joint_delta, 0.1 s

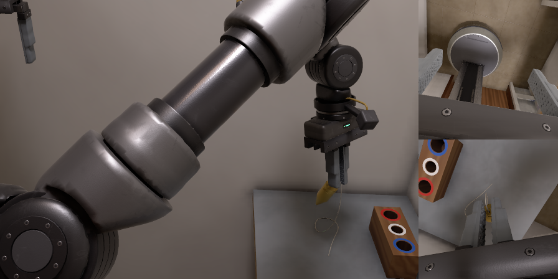R joints -39 138 3 85 -62 36 -108, 444 -623 998, -19 -15 -97, -62 78 0, 9. L joints 152 -9 -125 83 -49 66 -172, 457 -31 1212, 0 0 -100, 0 -100 0, 110. Torso joints 683. Camera -249 -421 1483, 86 4 -51, 5 -100 1

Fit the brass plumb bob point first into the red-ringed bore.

R474514485460502446280491 L500501501501500499501500
